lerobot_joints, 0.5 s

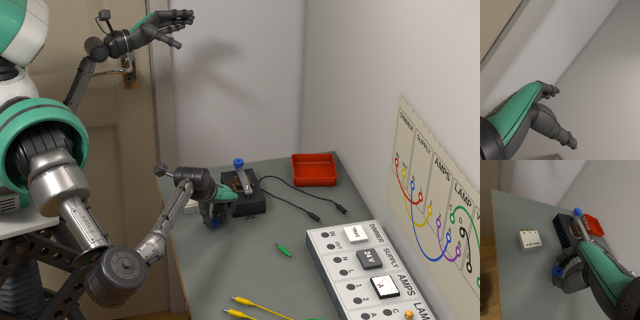R joints 7 62 -19 127 48 -59 16, 416 -219 20, -1 0 -100, 89 46 -1, 18, tips 15 31 124, 24 63 125, 7 65 125, -10 42 58, -22 41 52. L joints 14 -10 -7 138 -2 -52 67, 522 112 363, 74 -67 -8, -66 -70 -27, 96, tips 15 12 123, 21 -106 124, 4 -106 125, -13 -107 122, -28 -104 102. Torso joints 283. Camera -300 -1540 1242, 42 70 -57, 86 -51 0
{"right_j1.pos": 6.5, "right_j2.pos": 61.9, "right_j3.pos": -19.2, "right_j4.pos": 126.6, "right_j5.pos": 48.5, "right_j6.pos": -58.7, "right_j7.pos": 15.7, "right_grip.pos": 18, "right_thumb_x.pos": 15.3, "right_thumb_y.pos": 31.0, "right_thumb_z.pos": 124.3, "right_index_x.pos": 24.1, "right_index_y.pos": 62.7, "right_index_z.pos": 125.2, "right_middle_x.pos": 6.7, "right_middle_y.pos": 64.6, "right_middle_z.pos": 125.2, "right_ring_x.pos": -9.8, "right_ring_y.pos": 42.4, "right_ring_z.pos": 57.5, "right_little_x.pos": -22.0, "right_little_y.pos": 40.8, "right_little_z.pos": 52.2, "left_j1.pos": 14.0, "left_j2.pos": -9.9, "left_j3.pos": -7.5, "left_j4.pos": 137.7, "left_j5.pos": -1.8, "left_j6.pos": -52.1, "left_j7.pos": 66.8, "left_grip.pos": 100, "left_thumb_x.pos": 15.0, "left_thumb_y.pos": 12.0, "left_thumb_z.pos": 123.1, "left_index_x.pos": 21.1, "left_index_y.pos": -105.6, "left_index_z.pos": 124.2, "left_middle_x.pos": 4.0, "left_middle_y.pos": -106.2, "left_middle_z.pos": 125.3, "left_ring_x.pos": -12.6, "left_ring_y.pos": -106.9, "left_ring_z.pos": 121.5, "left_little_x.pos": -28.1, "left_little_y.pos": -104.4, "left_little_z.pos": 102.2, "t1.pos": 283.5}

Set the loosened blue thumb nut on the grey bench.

{"right_j1.pos": 6.4, "right_j2.pos": 61.7, "right_j3.pos": -19.5, "right_j4.pos": 126.3, "right_j5.pos": 48.1, "right_j6.pos": -58.4, "right_j7.pos": 15.5, "right_grip.pos": 2, "right_thumb_x.pos": 15.2, "right_thumb_y.pos": 35.7, "right_thumb_z.pos": 123.4, "right_index_x.pos": 23.5, "right_index_y.pos": 60.2, "right_index_z.pos": 124.1, "right_middle_x.pos": 6.3, "right_middle_y.pos": 60.3, "right_middle_z.pos": 123.9, "right_ring_x.pos": -9.8, "right_ring_y.pos": 42.4, "right_ring_z.pos": 58.6, "right_little_x.pos": -21.7, "right_little_y.pos": 40.7, "right_little_z.pos": 52.3, "left_j1.pos": 14.0, "left_j2.pos": -9.9, "left_j3.pos": -7.5, "left_j4.pos": 137.7, "left_j5.pos": -1.8, "left_j6.pos": -52.1, "left_j7.pos": 66.8, "left_grip.pos": 100, "left_thumb_x.pos": 15.0, "left_thumb_y.pos": 11.9, "left_thumb_z.pos": 123.1, "left_index_x.pos": 21.1, "left_index_y.pos": -105.6, "left_index_z.pos": 124.2, "left_middle_x.pos": 4.0, "left_middle_y.pos": -106.2, "left_middle_z.pos": 125.3, "left_ring_x.pos": -12.6, "left_ring_y.pos": -106.9, "left_ring_z.pos": 121.5, "left_little_x.pos": -28.1, "left_little_y.pos": -104.4, "left_little_z.pos": 102.2, "t1.pos": 283.5}
